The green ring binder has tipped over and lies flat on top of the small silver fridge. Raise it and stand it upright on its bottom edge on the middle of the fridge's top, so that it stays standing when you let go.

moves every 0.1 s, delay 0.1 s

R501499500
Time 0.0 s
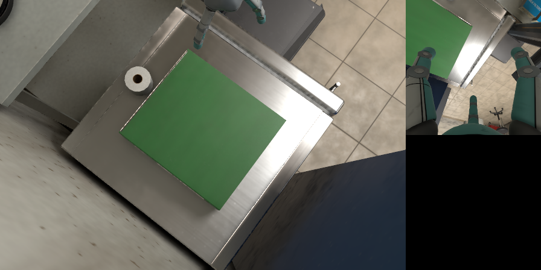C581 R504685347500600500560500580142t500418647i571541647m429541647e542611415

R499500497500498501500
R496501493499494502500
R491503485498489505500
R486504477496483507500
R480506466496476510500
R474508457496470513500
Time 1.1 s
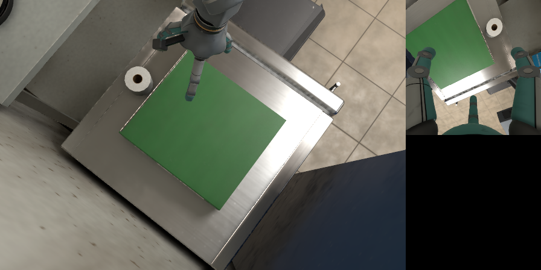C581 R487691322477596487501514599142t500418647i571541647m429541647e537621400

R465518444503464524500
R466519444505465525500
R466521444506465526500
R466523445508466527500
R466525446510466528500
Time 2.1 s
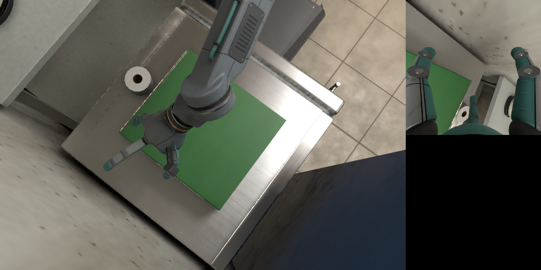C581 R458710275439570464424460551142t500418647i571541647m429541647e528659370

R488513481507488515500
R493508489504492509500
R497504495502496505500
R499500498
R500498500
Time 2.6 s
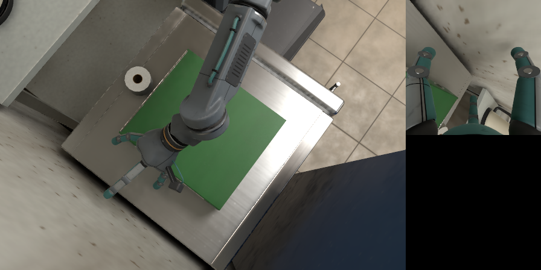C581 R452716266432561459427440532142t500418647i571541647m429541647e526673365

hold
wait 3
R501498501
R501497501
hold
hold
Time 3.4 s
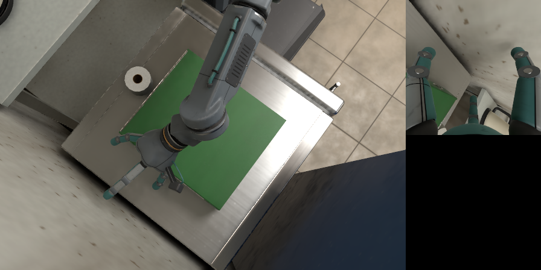C581 R452715266432560459427439532142t500418647i571541647m429541647e526673364

hold
R501507501
R501516501
R502526503
R505529506
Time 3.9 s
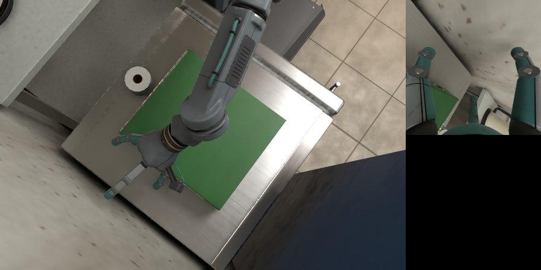C581 R452719266432560459427439532142t500418647i571541647m429541647e526674364

R510523511501500500500
R516512516503499500500
R524502520507497499500
R531498522511496498500
R536498524515495497500
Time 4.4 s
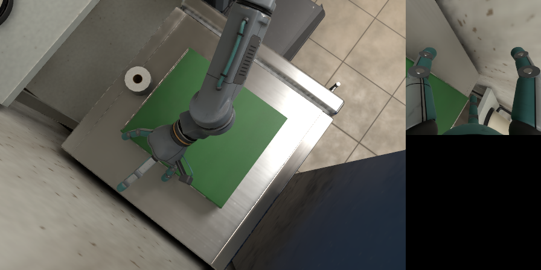C581 R458726272433562460427438528142t500420647i571541647m429541647e528666366

R537497525516494497500t500498499
R537497525516494497500
R536498525516494496500t500497499
R536499525516493496500
R536500526516492495500t500496498
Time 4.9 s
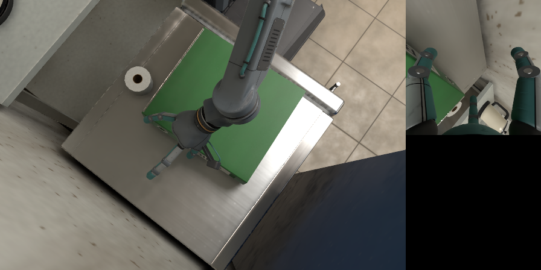C581 R473726282438573470423437507142t500420648i571541647m429541647e535653370

R536501527515492495500t500495498
R535501528515492495500
R535502527515492495500
R534502526515492495500t500496498
R530500522512493496500t500496498
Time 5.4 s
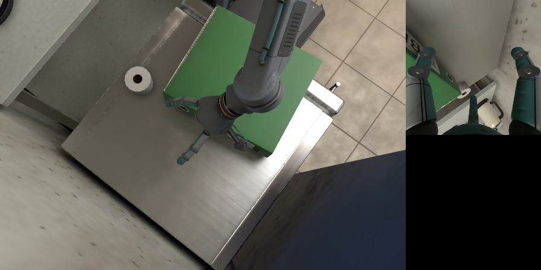C581 R488727294446582481419443485142t500418647i571541647m429541647e541643374

R527496516509495497500
R529485508505498500500
R533475501502500503500
R544467500500502507500
R554466504500503510500
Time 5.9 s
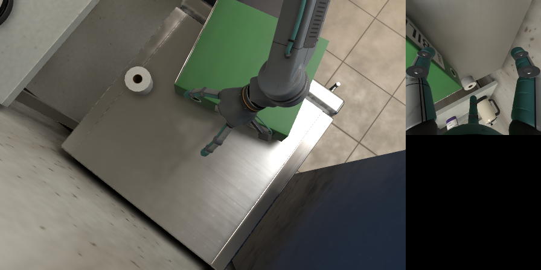C581 R501722298447584486420446476142t500418646i571541647m429541647e547638377

R560469512499503511500t500497499
R561475517499504512500t500507501i495497500m505497500
R561482519498504513500t500515501i490494500m510494500
R562487517498504514500t500514501i490494500m510494500
R564493516498505515500t500505501i498499501m502499501
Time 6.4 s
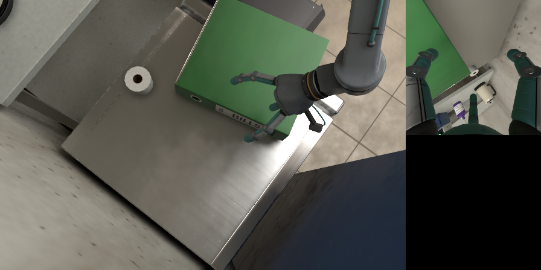C581 R526711304433573488429432481130t500426647i563536647m437536647e564631382

R566498517498505516500t500508502i488493502m512493502
R567505520497505516500t500500499i498499499m502499499
R567511523497505517500t500500499
R564518527497505518500t500499499i501501499m499501499
R561524530497505518500t500512501i486492501m514492501
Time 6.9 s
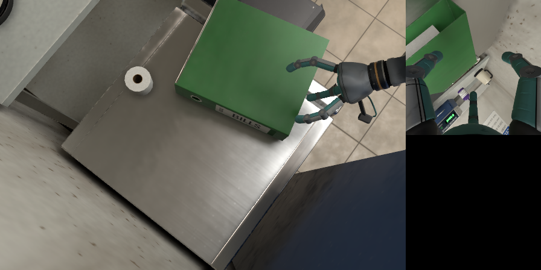C581 R554712313417555490446417489119t500431647i558533647m442533647e583634382

R556530533497505518500t500501500i501501500m499501500
R551534536496505518500
R544539540496505519500
R536542544496505519500
R527542544497504518500
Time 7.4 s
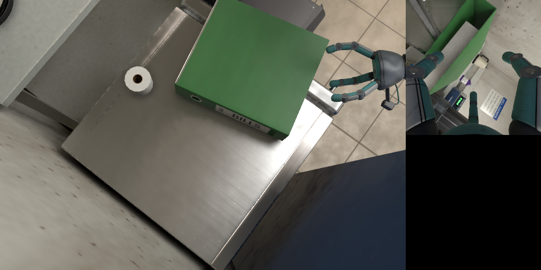C581 R576725328405530494471404497119t500432647i558534647m442534647e605648379

R518539542497503516500
R510530535498503512500
R505522526498502508500
R501512515
R500505507500501502500
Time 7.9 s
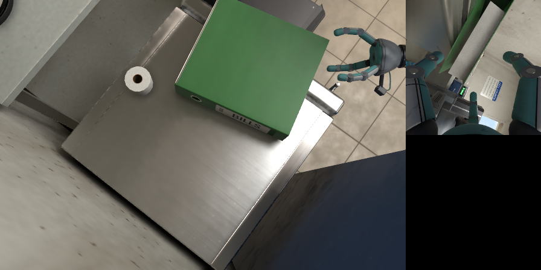C581 R582739343401510497490401502120t500432647i558534647m441534647e619665378

hold
hold
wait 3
R499500500
R498500500
hold
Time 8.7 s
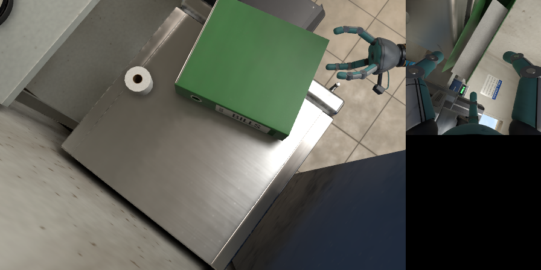C581 R582740344400509498491400502120t500432647i558534647m441534647e620667378

hold
hold
R495502503500500501500t500501500
R490505506500499503500t500506501i494496501m506496501
R482507507500499505500t500502500i499499500m501499500
R475507507500499505500t500507501i492495501m508495501
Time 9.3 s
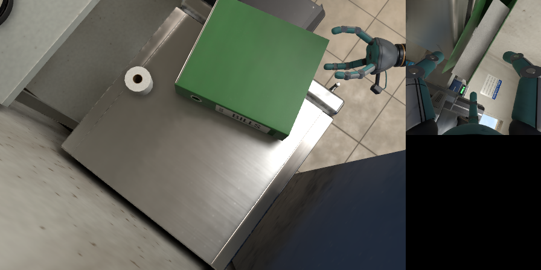C581 R580741345400508498492400502117t500434647i558533647m442533647e619668378

R470505505t500498499i501501499m499501499
R468503503499500502500t500504500i493496500m507496500
R471502501t500501499i500500499m500500499
R477502501t500507500i492495500m508495500
R486501501t500516500i480488499m520488499
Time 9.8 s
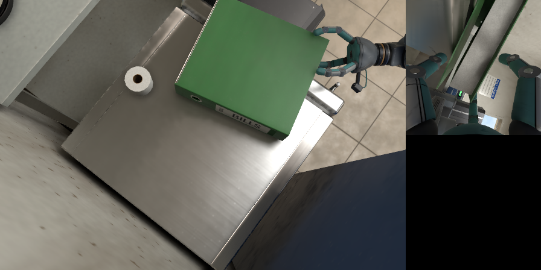C581 R569743347400502497497400502104t500439647i551530647m449530647e615669374

Rt500499500i502501500m498501500
Ri507503499m492504499
Rt500494499i498496499m498499499
R499500500i498497499m498500499
Ri496497500m499500500
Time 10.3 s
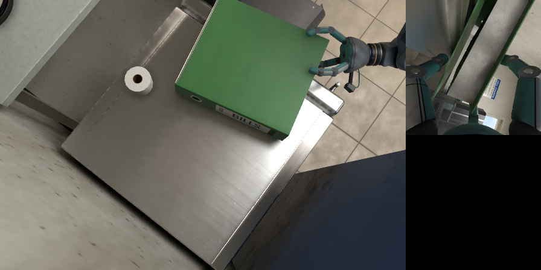C581 R565743347400502497498400502099t500440646i548529646m451529646e613668373

Ri496496500
hold
hold
Ri496496500
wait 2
Rt500507500i494495500m507496500
Rt500518500i481487498m520489499
Rt500527497i469481493m531482494
Rt500524497i470479492m529481493
Rt500530494i474477491m524479492
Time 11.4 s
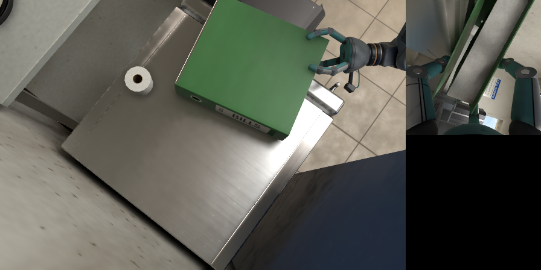C581 R565743347400502497498400503081t500448647i537527646m462527646e613668373

R500499500t500534492i480476491m518478492
R499493501500500498500t500533493i483475492m515478493
R498485501498500495500t500531493i484474492m514477493
R495472503496500491500
R492459504494500487500i486475492m512478493
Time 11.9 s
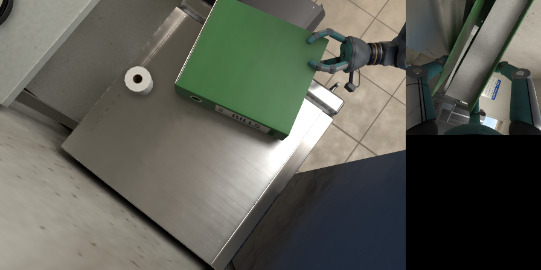C581 R565742347400504497496400503071t500446646i529524645m470523645e612666373

R489449506492500483500i487476492m511479494
R487444507491500480500
R485443508490500479500i488476493m510479495
R483443508490501479500
R480445506490501479500i490476493m509479495
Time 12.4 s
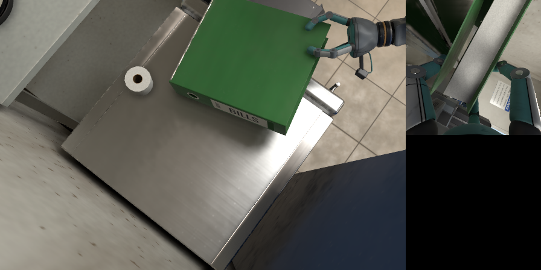C581 R560722349404527495472405513071t500444646i529522645m469521645e601637386

R476447503490501478500
R472450498490501478500i492475493m508479495
R468453493490501478500
R464456487489501479500i494474494m507479495
R461459482489501479500
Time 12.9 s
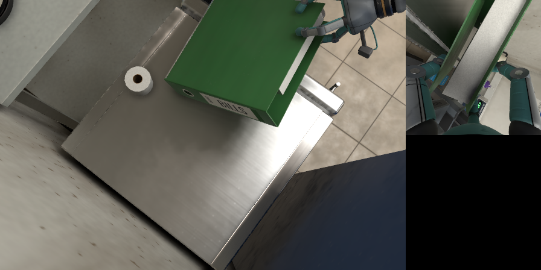C581 R550702349417555492445421527071t500443646i529522645m468520645e581614408

R458463478489501479500
R456466475489501478500
R454470472488501478500
R453474470488501478500
R452478469488501479500
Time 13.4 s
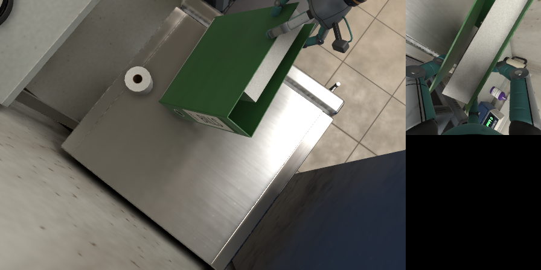C581 R532687339437576485426446540072t500443646i529522646m467519646e566607420

R451482469488502479500
R451487470487502479500
R452492472487502480500
R456496478487502481500
R460500483488502482500
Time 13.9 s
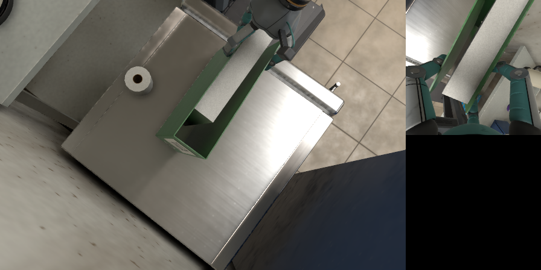C581 R512681326461588473416478550072t500443646i528522645m467519646e555608417

R469504488491501485500
R479505492493500489500
R490504496496500494500
R497503498
hold
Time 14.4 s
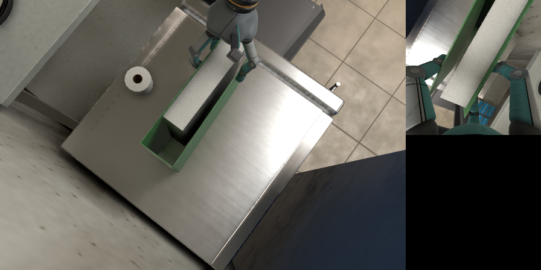C581 R500682321478590463416501554071t500443646i528522645m469520646e546611414

hold
Ri496474494m506478495
hold
R503501500500500500500t500519499i495491498m505490498
Rt500500501i499500500m501500500
R503500500t500498500i502501500m498501500
Rt500496500i504501500m496501500
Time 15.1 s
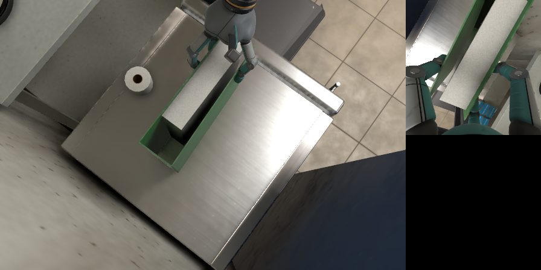C581 R500682320477590463416501554072t500443646i527524646m469522646e546611414

R502499501t500491499i516505500m484506500
Rt500485500i530512500m472511500
R503494503t500493500i526509499m477509499
R505486506t500488500i531512496m481509499
R508474511t500493501i526508495m490505500
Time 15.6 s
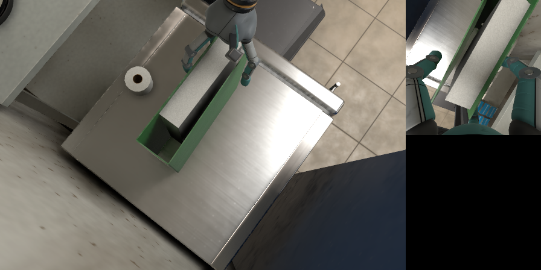C581 R500682321478590463416502554116t500428646i552535646m446532646e546611414

R512461517t500496501i518504497m495503501
R515452522t500504500i498498502
R517448525t500505500i489495504
R517453524i489496503
R514463520i493497502
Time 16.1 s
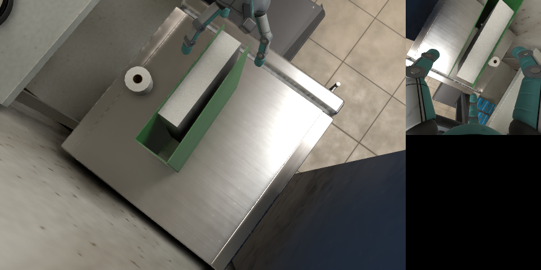C581 R505666328477590462416502554136t500426647i570539645m436537647e551607423

R509475513i497499501
R505487507
hold
hold
hold
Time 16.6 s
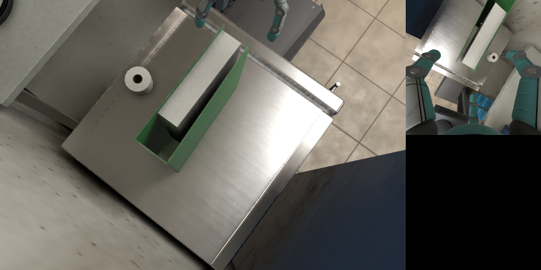C581 R509656334478590463416502554131t500427647i563537647m436537647e554605429

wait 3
R501500499
hold
hold
R501499500
hold
hold
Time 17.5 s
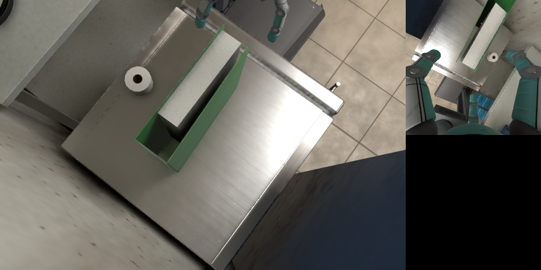C581 R509656333478590463416502554131t500427647i563537647m436537647e554605429

hold
hold
hold
hold
hold
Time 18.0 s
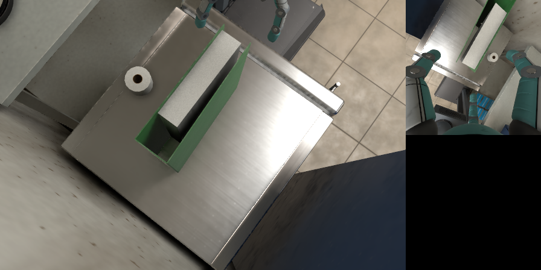C581 R509656333478590463416502554131t500427647i563537647m436537647e554605429

done
